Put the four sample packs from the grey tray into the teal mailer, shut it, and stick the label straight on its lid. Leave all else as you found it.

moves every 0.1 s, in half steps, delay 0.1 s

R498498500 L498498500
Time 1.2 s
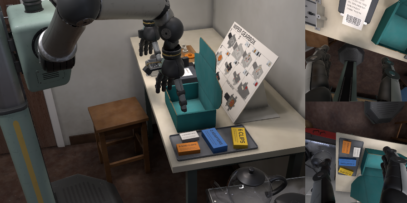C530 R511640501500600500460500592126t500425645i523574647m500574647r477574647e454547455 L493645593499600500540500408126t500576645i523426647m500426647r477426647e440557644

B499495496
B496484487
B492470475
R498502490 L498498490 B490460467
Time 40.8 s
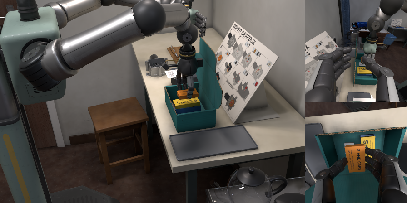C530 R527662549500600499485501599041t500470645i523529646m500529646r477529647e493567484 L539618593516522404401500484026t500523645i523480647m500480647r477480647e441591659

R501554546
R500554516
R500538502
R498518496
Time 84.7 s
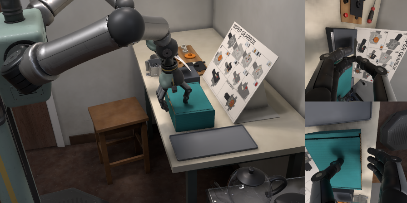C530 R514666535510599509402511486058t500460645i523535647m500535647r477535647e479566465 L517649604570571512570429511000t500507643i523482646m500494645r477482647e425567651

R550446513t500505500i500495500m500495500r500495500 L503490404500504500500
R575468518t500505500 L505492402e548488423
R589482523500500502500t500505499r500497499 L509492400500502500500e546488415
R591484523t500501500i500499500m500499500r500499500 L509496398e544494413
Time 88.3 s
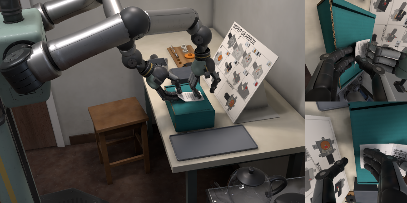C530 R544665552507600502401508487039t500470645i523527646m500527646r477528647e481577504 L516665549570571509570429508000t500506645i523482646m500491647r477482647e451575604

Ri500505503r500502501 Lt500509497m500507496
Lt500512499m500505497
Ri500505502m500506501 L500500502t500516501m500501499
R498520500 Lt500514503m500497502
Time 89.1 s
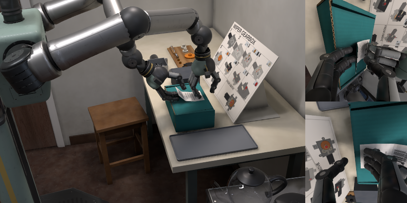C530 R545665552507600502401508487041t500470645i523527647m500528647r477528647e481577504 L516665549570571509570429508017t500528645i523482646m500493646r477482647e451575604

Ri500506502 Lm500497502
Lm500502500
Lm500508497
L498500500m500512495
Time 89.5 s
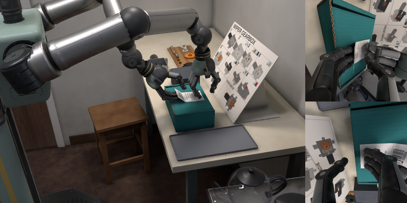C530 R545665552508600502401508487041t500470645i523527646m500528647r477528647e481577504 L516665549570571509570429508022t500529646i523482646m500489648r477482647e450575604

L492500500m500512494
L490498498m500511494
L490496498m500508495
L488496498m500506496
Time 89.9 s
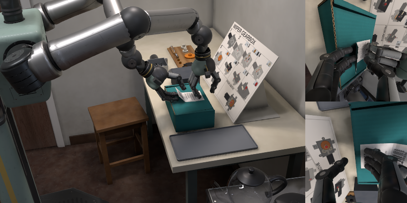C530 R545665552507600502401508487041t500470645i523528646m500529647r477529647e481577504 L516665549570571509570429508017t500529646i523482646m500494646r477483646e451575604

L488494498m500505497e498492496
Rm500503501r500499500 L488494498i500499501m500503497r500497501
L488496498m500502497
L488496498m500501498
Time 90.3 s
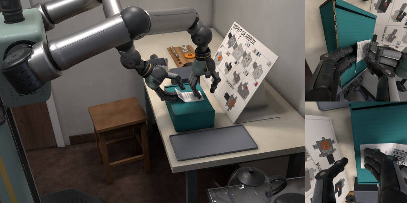C530 R545665552507600502401507487041t500470645i523528646m500529647r477529647e481577504 L515665549570571509570429508018t500529646i523482646m500493647r477483646e450574603

L488496498m500502497
L488496496m500504497
Rm500502501 L486496496i500500499m500506496
L486496496m500509495r500499499
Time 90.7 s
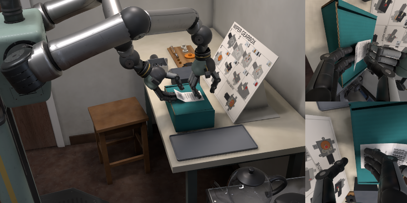C530 R545665552507600502401507487041t500470645i523528646m500529647r477529647e481577504 L514665549570570509570429509020t500529646i523482647m500490647r477481647e450574603

Rr500498500 L486496496m500511495r500501500
L484496496m500511494
Rm500501501r500499500 L482496497m500511494r500501500
L480494497m500508495
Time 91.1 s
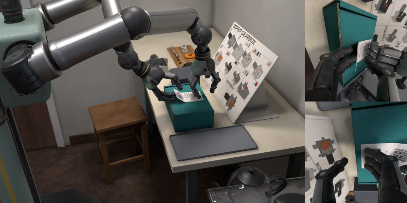C530 R544665552507600502401507487042t500470645i523529647m500530647r477528647e481577504 L512665549570570509570429508016t500529646i523482646m500495646r477481647e450574603

Rm500500501r500501500 L474494495m500506496
Ri500503502m500499501 L468494493m500503497
Ri500500502 L470494493m500500497
R502522498m500497501 L482496497t500501500m500497501
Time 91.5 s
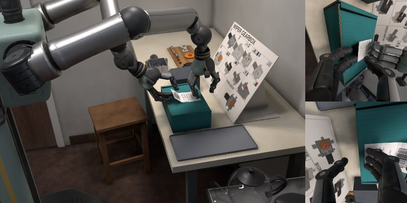C530 R544665552507600502401507487043t500470645i523532647m500531647r477528647e481577504 L508665548570571509570429508013t500529646i523482646m500498644r477482647e450573603

Ri500499501 L496500500t500503499m500495502
Lm500496503
Ri500499501m500498500 Lt500503499
Ri500498501m500497500 Lm500499501
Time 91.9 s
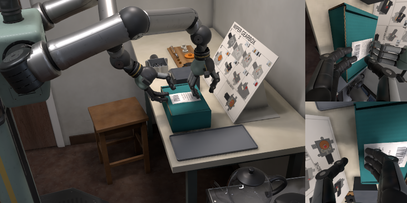C530 R544665552507600502401507487042t500470645i523531647m500529647r477528647e481577505 L506664548570571509570429508019t500531645i523482646m500494645r477482647e450573602

hold
Ri500498501 L500502500t500501500
Ri500497501m500497500 L500502498
L500502498
hold
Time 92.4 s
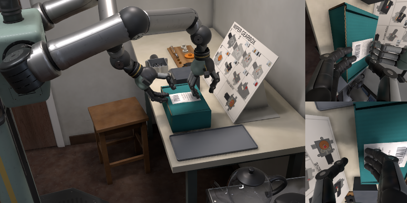C530 R544665552507600502401507487041t500470645i523530647m500529647r477528647e481577505 L505664548570571509570429508021t500532645i523482646m500494645r477482647e450573602

Ri500496501m500497500
Rm500496500
R494518498 L498496506t500496500i500492500m500480501r500492500e496488500
R474514499502496496500i500495501 L494490514t500499500i500488500m500479501r500488500e488468502
R458510499504494496500 L487478532t500503500i500486500m500482501r500486500e481456519
R450508497i500501502m500502501 L475464553m500485500
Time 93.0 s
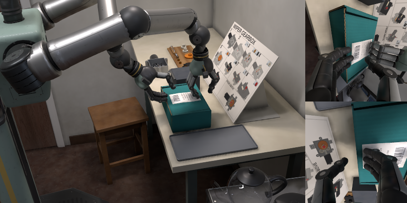C530 R542666552507600502401507487036t500470645i523524646m500524646r477526646e481575502 L505664549570571509570429508031t500531645i523477646m500482646r477477647e449570602

R446506496i500506502m500505501r500504501 L472456571
R446506494i500509503m500506502 L478458583
R448506493500500500500i500511503m500507502r500504501 L485462590
R448508491i500511502 L487464590e453478593
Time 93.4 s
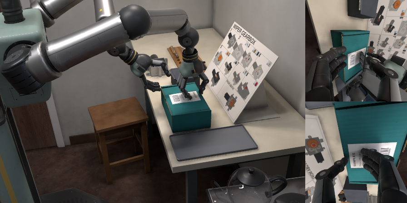C530 R532666551509600504402509485036t500470645i523520646m500523646r477526646e482572492 L501655563570571509570429508048t500534645i523467646m500468647r477467647e442561616

R450508491i500512502m500507501r500503501 L488464586
R448508491i500513502m500507501 L490464582e447502594
Ri500512502m500507501 L492472570e452512581
R500506500i500511502m500506501 L493482548
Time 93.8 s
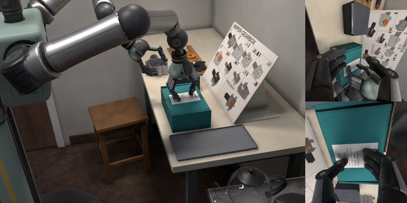C530 R522666550509600503402509485039t500470645i523525647m500527647r477529647e482570486 L499648582570571509570429508050t500534645i523467646m500467646r477467647e431558637

R528506503i500511501 L497490526
R546506507i500508501r500499500
R558508506i500501500m500498499 L500498500
R562508506i500494500m500496499
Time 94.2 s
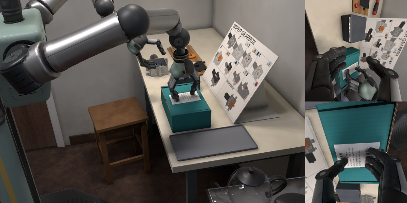C530 R526665551507600503401508485045t500470645i523540647m500532648r477530647e482571489 L498645590570571509570429508050t500534645i523467646m500467646r477467647e426559645

R560508508i500489500m500496499r500499499
R556508506i500486500
R546508505i500483500
R530506503i500482500
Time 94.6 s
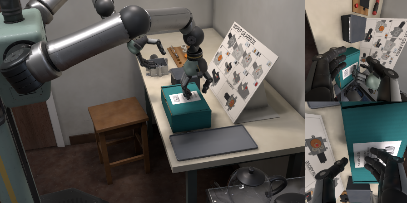C530 R538665552506600502401507485041t500470645i523541647m500529647r477528646e482575499 L498645590570571509570429508050t500534645i523467646m500467646r477467647e426559644

R518498499i500483499
R508482498i500485499
R498458486
R487434462i500502500
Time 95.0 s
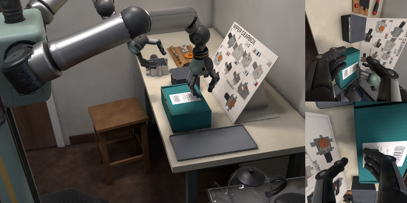C530 R543665553507600503401507485041t500470645i523525647m500529647r477528646e481576502 L498645590570571509570429509050t500534645i523467646m500467646r477467647e426559644

R478428437i500506500
R472438417i500507500
R469448409
R471454411
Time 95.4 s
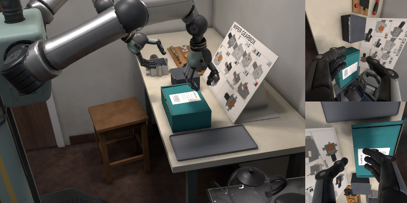C530 R539650541509600504402509485041t500470645i523526646m500529647r477528646e480565486 L498645590570571509570429508050t500534645i523467646m500467646r477467647e426558644

R476458425
R481470449
R487484472
R494492490
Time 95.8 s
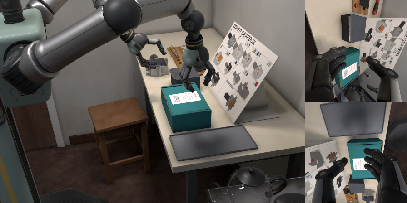C530 R534642525509600504402509485041t500470645i523527646m500529647r477528646e476559469 L498645589570571509570429508050t500534645i523467646m500467646r477467647e426559644

R498498498
hold
hold
hold
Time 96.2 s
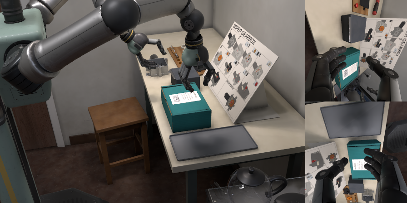C530 R534641523508600503402509485041t500470645i523528646m500529647r477528646e476559468 L498645589570571509570429508050t500534645i523467646m500467646r477467647e426559644

hold
R496498498 L494498500
hold
hold
hold
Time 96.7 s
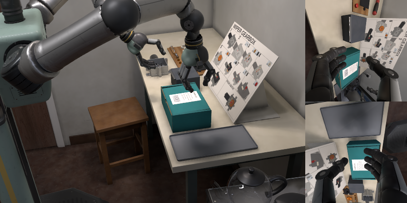C530 R533641523508600503402509485041t500470645i523528646m500529647r477528646e476559468 L498645589570571509570429508050t500534645i523467646m500467646r477467647e426558644

L498498500
hold
hold
hold
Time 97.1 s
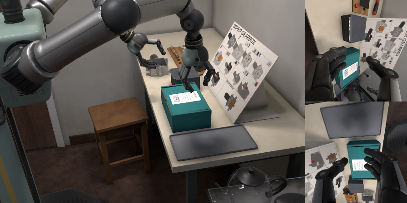C530 R533641523508600503402509485041t500470645i523528646m500529647r477528646e476559468 L498645589570571509570429508050t500534645i523467646m500467646r477467647e426558644

hold
hold
hold
hold
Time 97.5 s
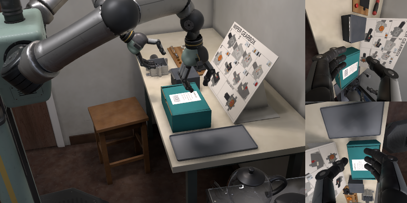C530 R533641523508600503402509485041t500470645i523528646m500529647r477528646e476559468 L498645589570571509570429508050t500534645i523467646m500467646r477467647e426558644

done
